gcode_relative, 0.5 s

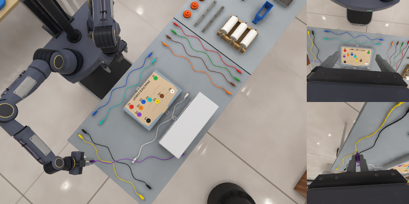R 536 -493 962, 41 28 -87, -57 82 0, 11. L 378 -5 1240, 0 0 -100, 0 100 0, 110. Base. Camera 717 -156 2131, -10 12 -99, 78 62 -1

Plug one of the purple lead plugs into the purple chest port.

T1 G91 G1 X-44.7 Y5.5 Z-26.2 A-3.2 B4.3 C-18.3 S0.0
